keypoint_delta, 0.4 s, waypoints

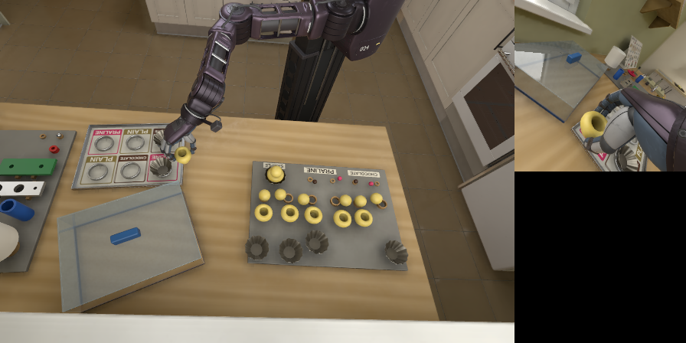R -168 630 396, 1 99 -15, -91 -5 -40, 42, tips 13 10 104, 20 65 105, 6 65 105, -9 36 48, -18 35 44. Base. Camera 770, 6 87 48, 100 -7 0

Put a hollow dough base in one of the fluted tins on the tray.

R421531519482500488505501512t500507499i500497500m500496499r500500500l500500500 B500500500
